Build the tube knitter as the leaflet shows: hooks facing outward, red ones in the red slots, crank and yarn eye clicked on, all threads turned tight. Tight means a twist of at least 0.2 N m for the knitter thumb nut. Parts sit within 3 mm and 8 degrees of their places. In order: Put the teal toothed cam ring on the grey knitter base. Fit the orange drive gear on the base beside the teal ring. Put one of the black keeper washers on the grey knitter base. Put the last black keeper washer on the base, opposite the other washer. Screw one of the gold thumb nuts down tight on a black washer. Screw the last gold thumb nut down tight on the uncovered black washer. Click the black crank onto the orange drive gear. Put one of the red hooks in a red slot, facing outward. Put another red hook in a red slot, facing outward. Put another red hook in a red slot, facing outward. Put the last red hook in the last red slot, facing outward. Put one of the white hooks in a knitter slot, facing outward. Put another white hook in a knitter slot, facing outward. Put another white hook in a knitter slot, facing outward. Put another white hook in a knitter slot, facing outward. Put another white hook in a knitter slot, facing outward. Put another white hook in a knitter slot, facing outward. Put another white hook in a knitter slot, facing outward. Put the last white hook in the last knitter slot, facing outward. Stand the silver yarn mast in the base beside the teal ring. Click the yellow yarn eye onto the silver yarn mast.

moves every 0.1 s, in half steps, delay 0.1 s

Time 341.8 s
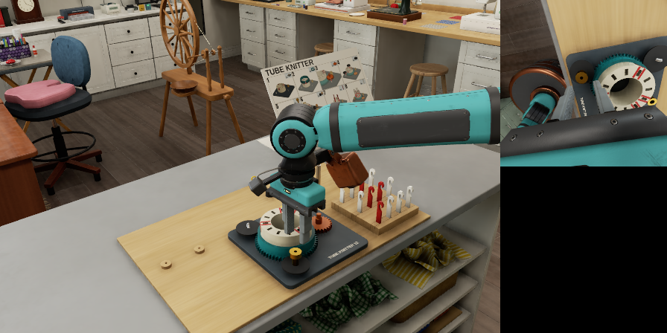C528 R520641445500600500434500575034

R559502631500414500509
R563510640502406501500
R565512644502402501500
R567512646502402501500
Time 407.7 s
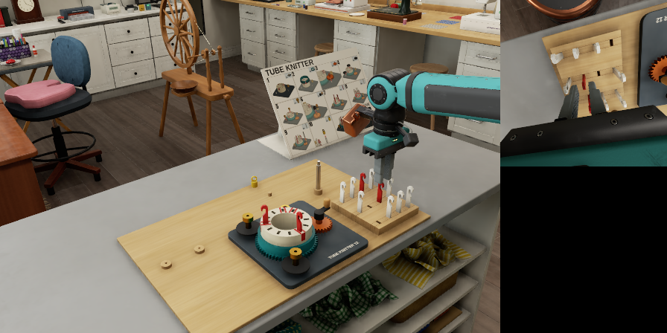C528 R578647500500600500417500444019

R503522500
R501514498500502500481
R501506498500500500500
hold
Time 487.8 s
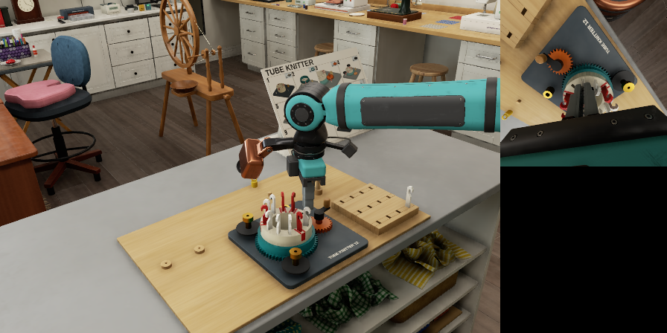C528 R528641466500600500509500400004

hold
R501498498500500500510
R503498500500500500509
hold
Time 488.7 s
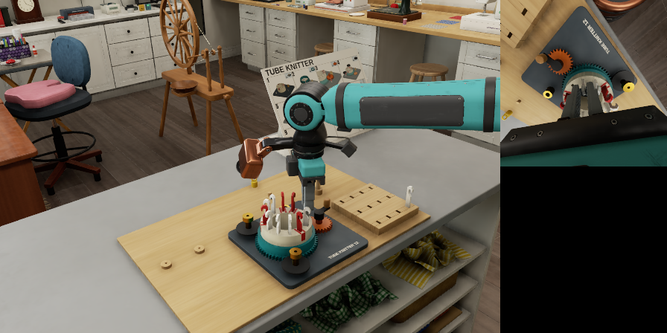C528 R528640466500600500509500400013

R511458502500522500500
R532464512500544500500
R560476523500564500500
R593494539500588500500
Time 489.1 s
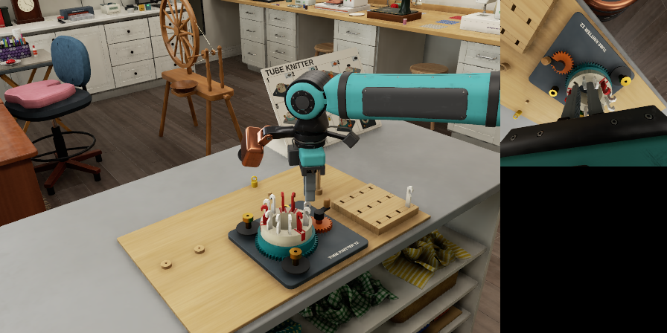C528 R531633468500600500489500401013

R622508548500602500506
R640518556500606500500
R647522559501600498500
R650524562501582498500
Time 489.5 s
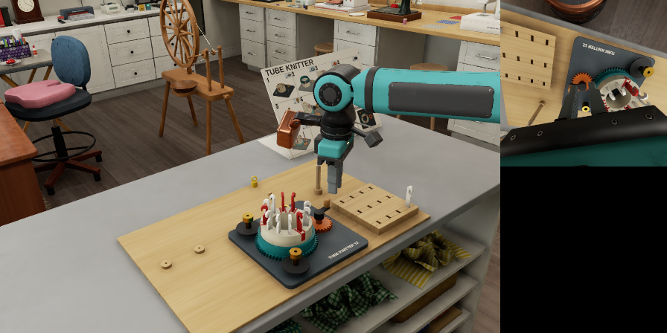C528 R549635475499600499442499419019

R650524562501558498500
R652524561501534498500
R649524561
R637524556
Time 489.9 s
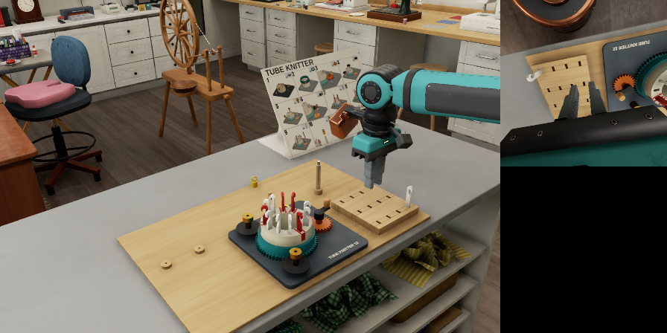C528 R573639485499600499418498442019

R620522549
R587522534
R557522520
R529516509
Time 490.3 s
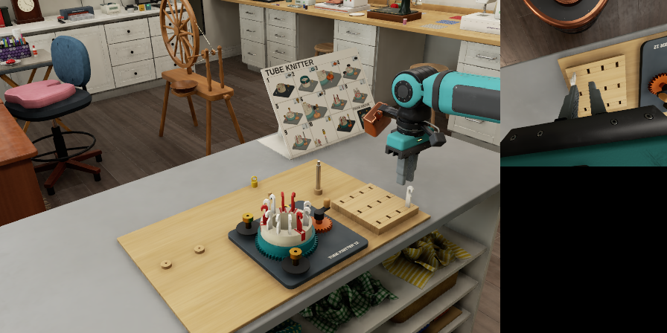C528 R592643492499600499418499443019

hold
hold
R503498500
hold
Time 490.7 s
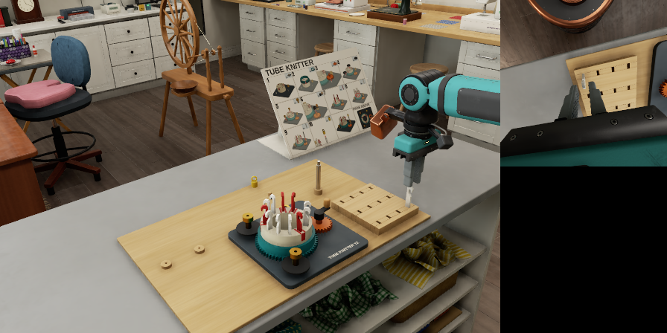C528 R594645493500600499418499443019

hold
R501510498
R500522500
R500530500
R500530500
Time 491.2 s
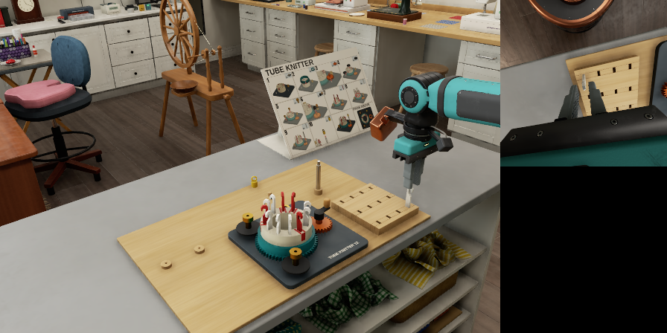C528 R594648494500600499418500443019

R501522498
R501512498502500501481
hold
hold
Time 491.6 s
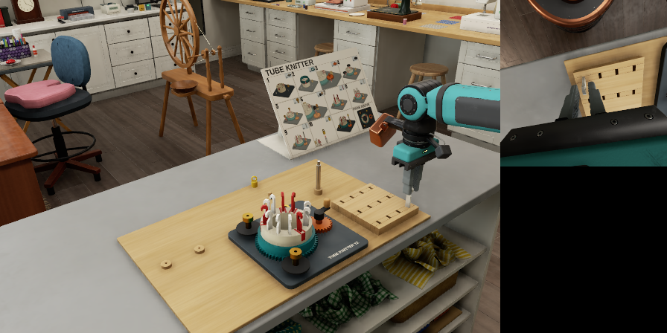C528 R594651494500600500418499443004

hold
R501496498
R501482498
R500462497
R493436496501496498500
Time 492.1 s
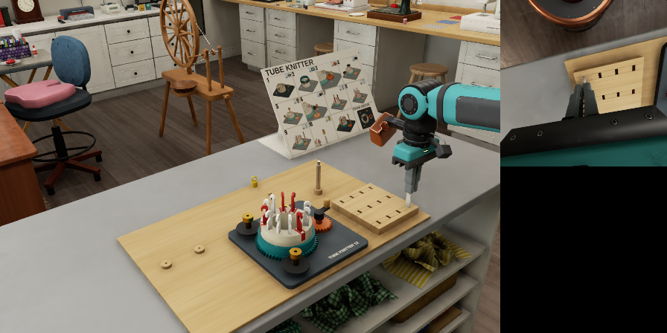C528 R594648494499600500418499443004

R482420493501488498500
R454426483500468500500
R420444473500446500500
R388464464500426500500
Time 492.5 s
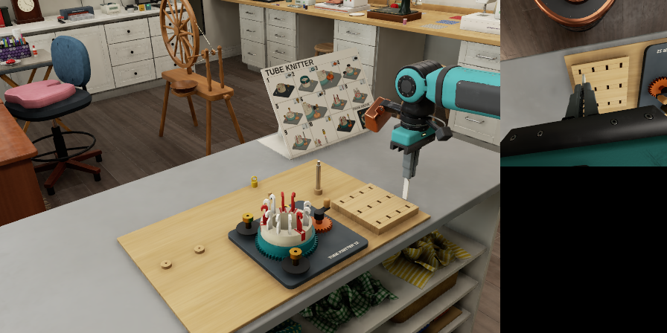C528 R588637492500600501427501431004

R368476457499414502500
R356480452499406502500
R352480451499402502500
R351480449499402502500
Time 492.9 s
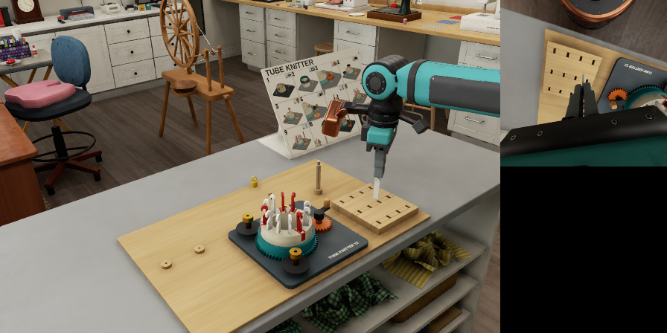C528 R562633484500600501477501403004

R351480449497402500500
R353482449497404500500
R358482453499408502500
R377486459499418502500
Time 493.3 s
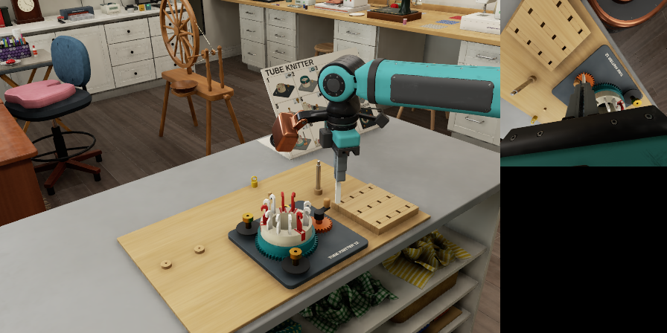C528 R541631477501600501525500403004

R397490466499432502500
R426498475499452502500
R451506484499468502500
R477506490
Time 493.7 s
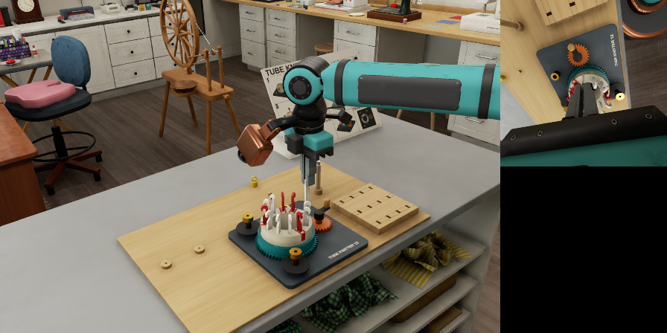C528 R526630472500600500555500417004

hold
hold
hold
R502504501500498500500
R502512501
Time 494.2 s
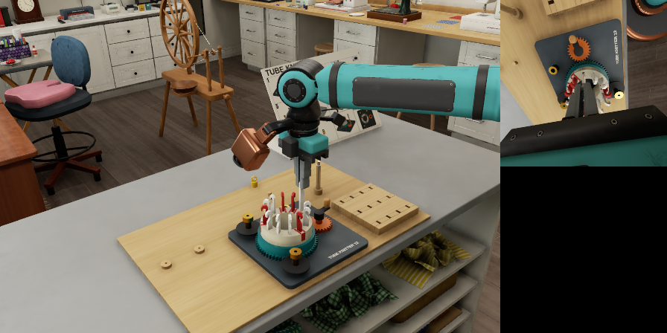C528 R525631472500600500557500418004

R503522500
R503530500
R503534500
R503536500
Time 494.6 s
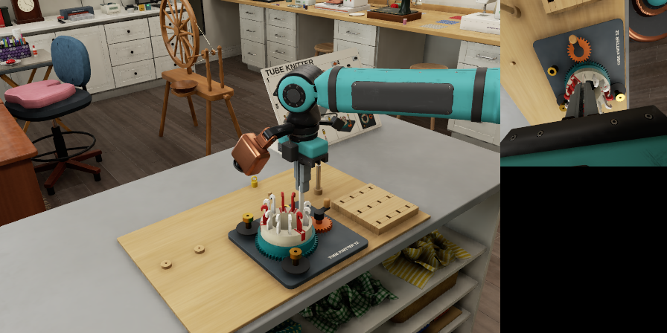C528 R525634472500600500558500418004

R503542500
R501544498
R501540498
R501534498
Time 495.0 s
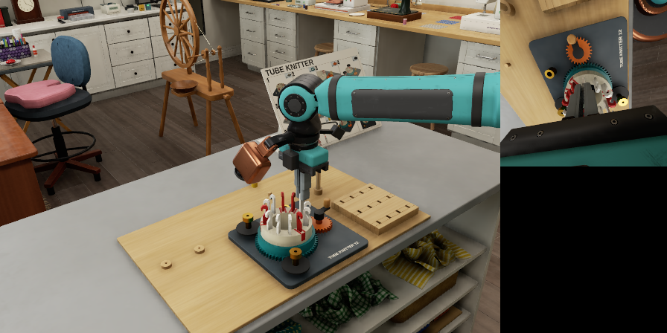C528 R525640472500600500558500418004

hold
hold
R503510500
R503500500
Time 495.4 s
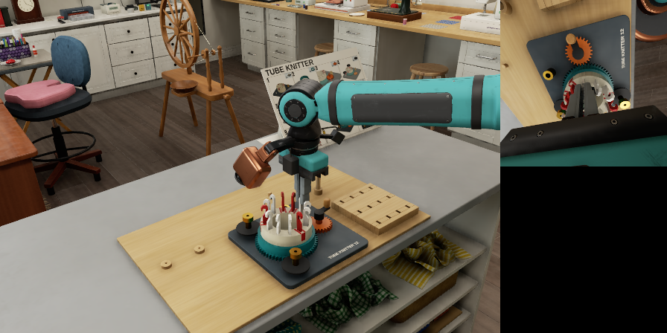C528 R525641472500600500558500418004

R503498500
hold
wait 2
R503498500500500500510
R503498500500500500509
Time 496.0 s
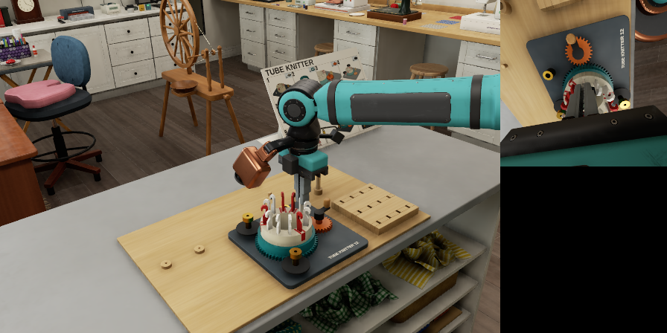C528 R525641472500600500558500418012

hold
R501498498
R501486498
R501466498
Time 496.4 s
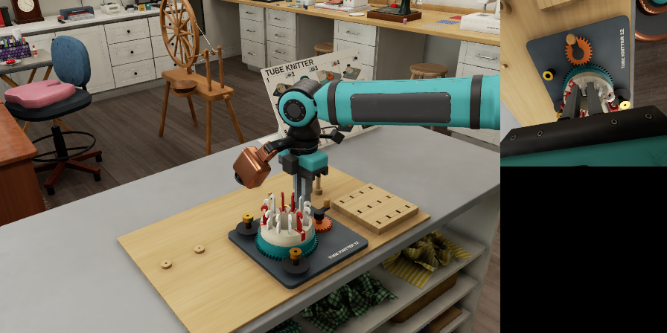C528 R525640472500600500558500418013

R501434498
R503400500
R505388507
R510402519
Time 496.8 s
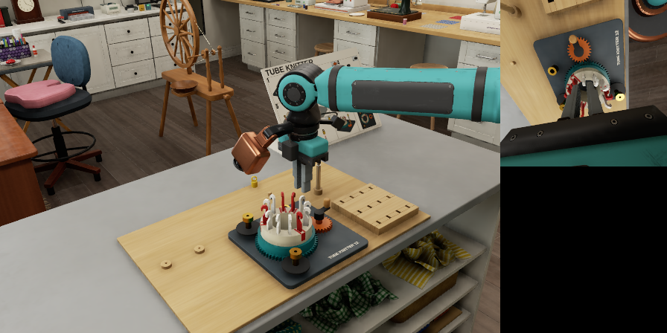C528 R525628472500600500558500418013

R517442547
R528488583
R539526616500500500517
R545548637
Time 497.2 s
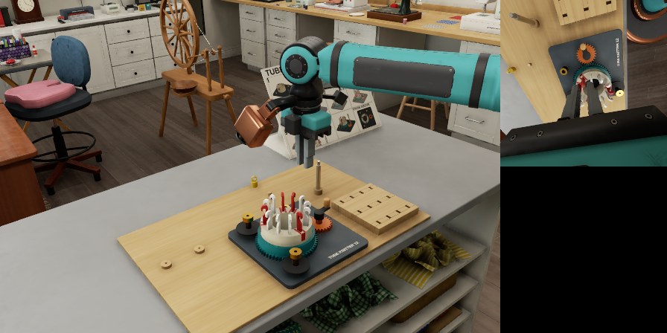C528 R530623486500600499558500418030

R550556647
R551558651
R550556647
R546554636
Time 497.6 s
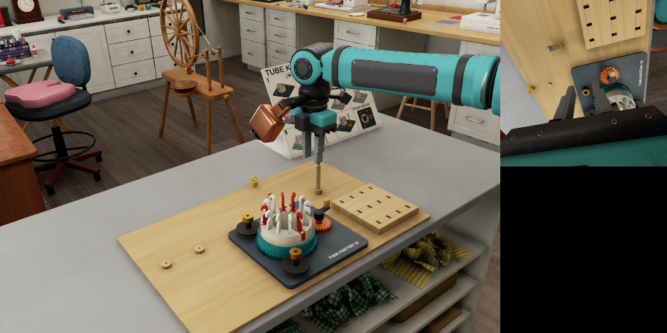C528 R537633511500600499558499418030

R537546609
R528540575
R517528541
R508516518
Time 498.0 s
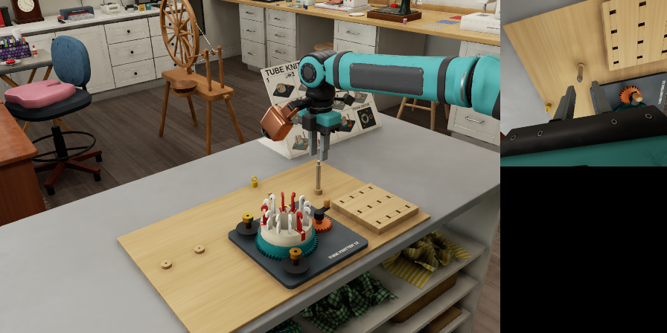C528 R542640523500600499558499418030

hold
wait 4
R500498497
hold
hold
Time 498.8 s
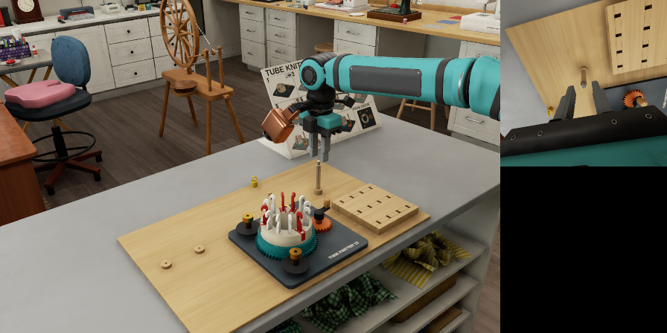C528 R542640523500600500558500418030

hold
R501516498
R500536497
R500550497
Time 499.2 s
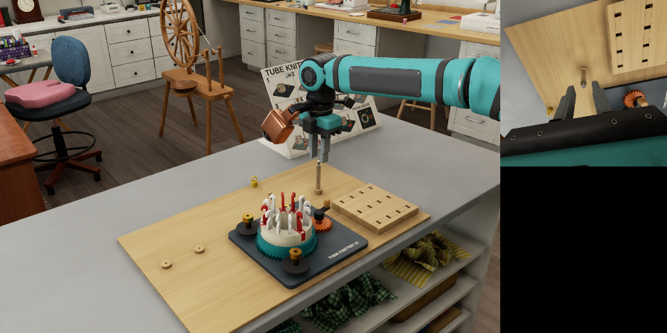C528 R542642523500600500558500418030

R501552498
R501536498
R501522498500500500470
hold
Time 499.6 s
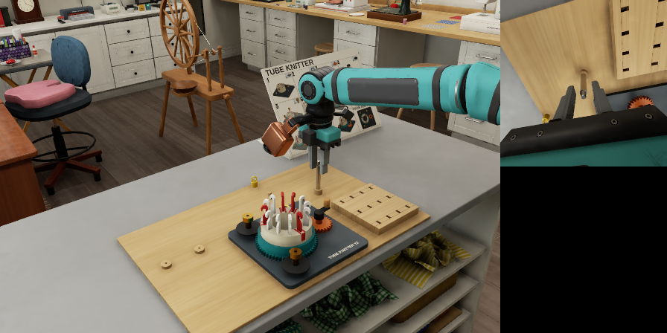C528 R541650523500600500558500418012

hold
hold
R501496498
R501482498
R501464496
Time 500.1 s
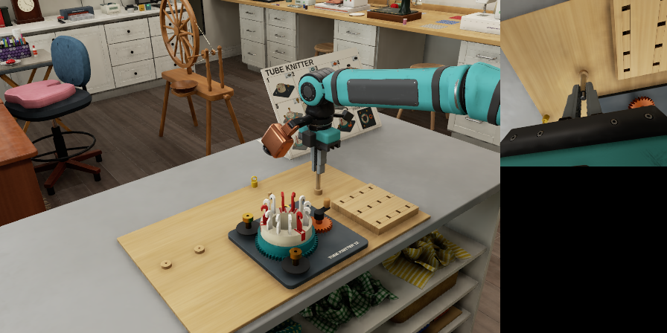C528 R541650523500600500558500418010

R492446485
R478438467502498501500
R453448435500496500500
R430462410500494500500
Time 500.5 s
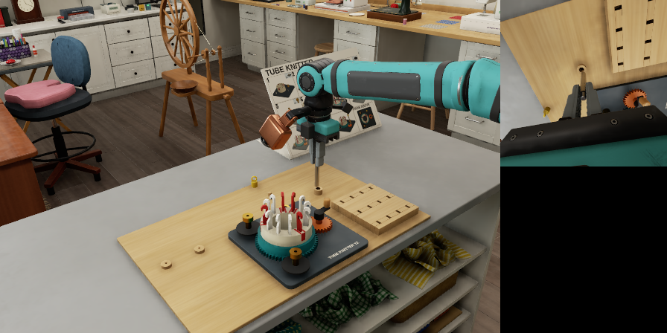C528 R538641519500600500558500419010

R414476388500494500500
R408482383500494500500
R419486392
R431490408499496502500
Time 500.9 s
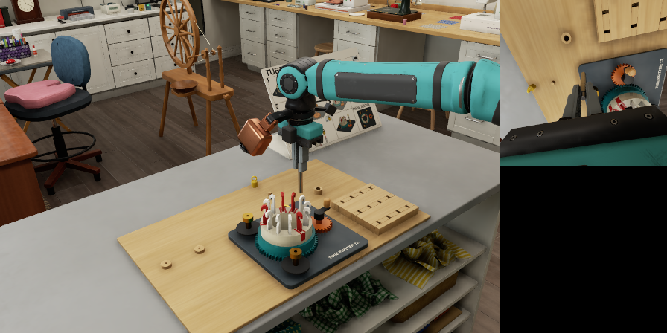C528 R522637499501600501561500421010

R452498434
R469506457
R486506477
hold
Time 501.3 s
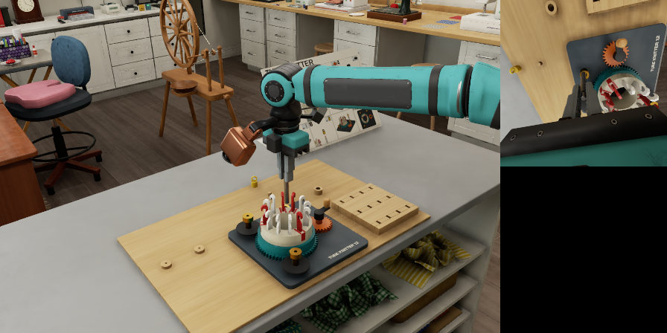C528 R517638492500600500562500421010

hold
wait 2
R502498501500498500500
hold
R502504501
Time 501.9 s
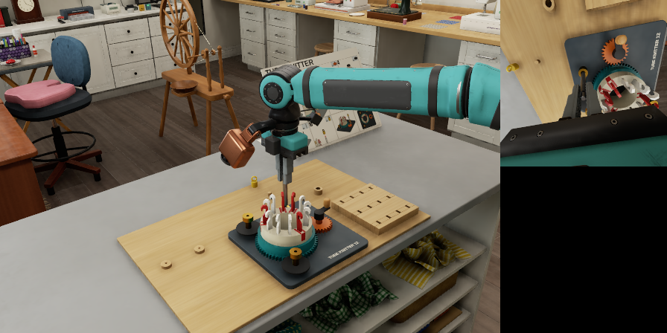C528 R517638492500600500562500422010

R502510501
R500520500
R501528498
R501534498
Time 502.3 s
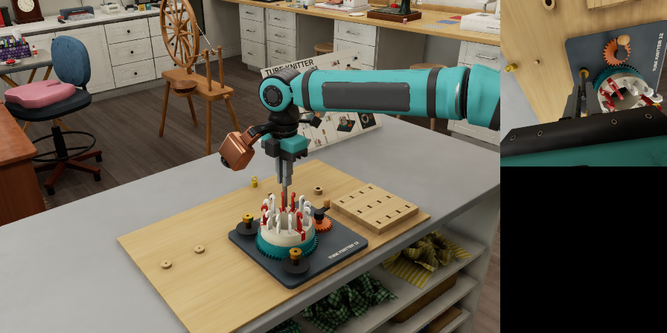C528 R516641492500600500562500422010

R503534500
R503528500
R503522500
R503512500
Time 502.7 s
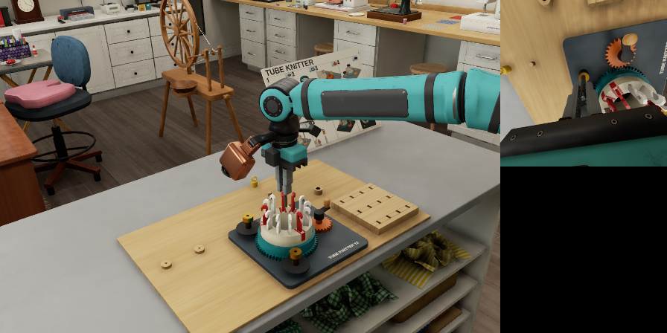C528 R517646492500600500562500422010

hold
hold
R501508498500500500514
hold
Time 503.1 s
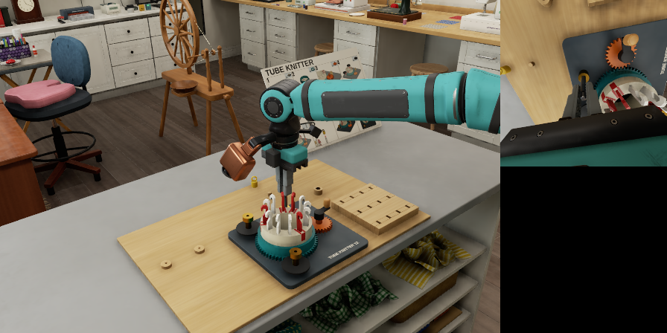C528 R517647492500600500562500422022

hold
hold
R503492500
R503476500
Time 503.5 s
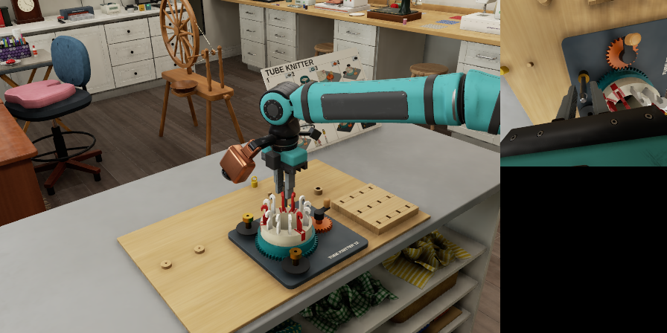C528 R516648492500600500562500422024

R503454500
R503422500
R502400501
R497406513
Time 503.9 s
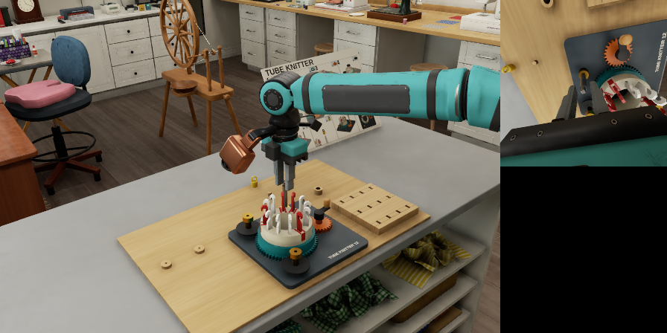C528 R517638492500600500562500422024

R489434528
R477484557
R465526586500498500512
R455558612
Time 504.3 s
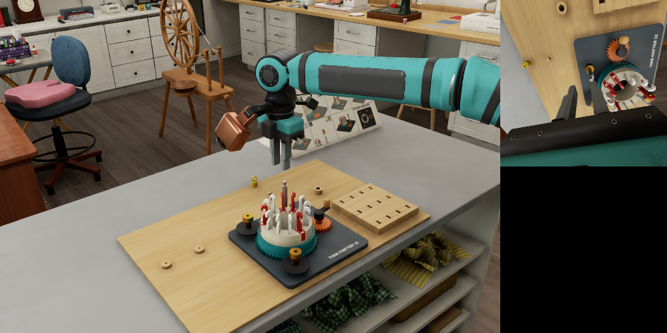C528 R513632500500600500563500422028

R449574625500496500500
R448580630
R447580631501496498500
R452576622
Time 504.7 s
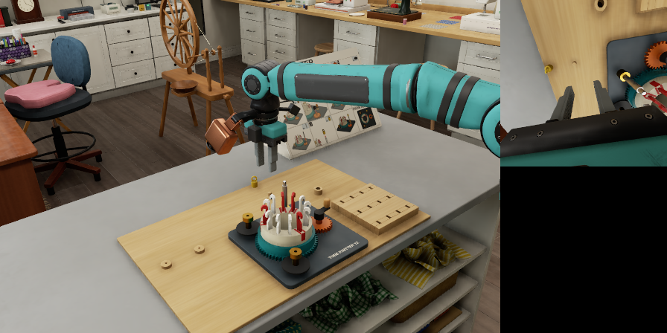C528 R504644521500600499564499423036

R456568608502496501500
R470554577502498501500
R482540548
R493524523
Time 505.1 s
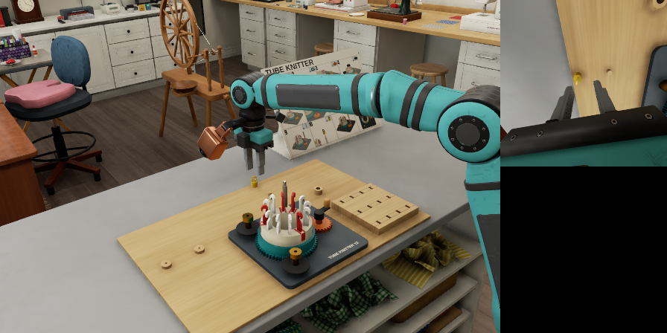C528 R498655536500600500565500424036

hold
R502502501
hold
hold
hold
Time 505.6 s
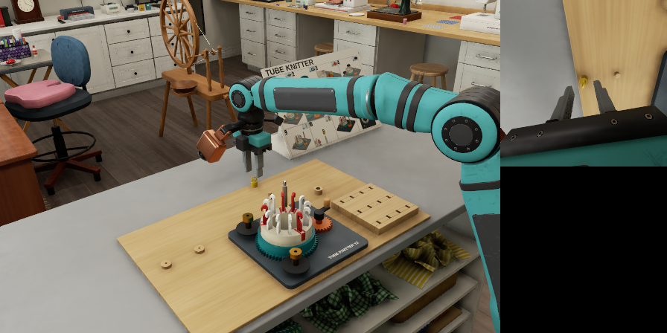C528 R498657537500600500565500424036

R503516500
R504534498
R503548500
R503548500
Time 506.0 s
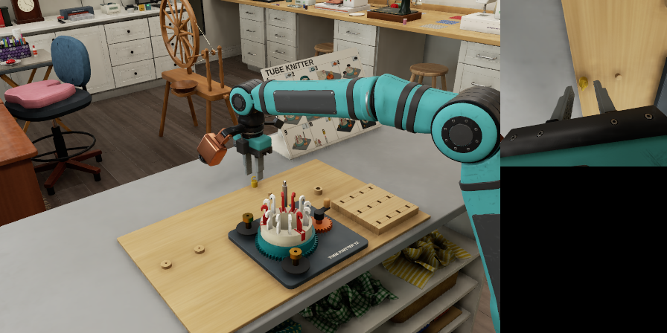C528 R498662537500600500565500424036

R503534500
R503520500500502500464
hold
hold
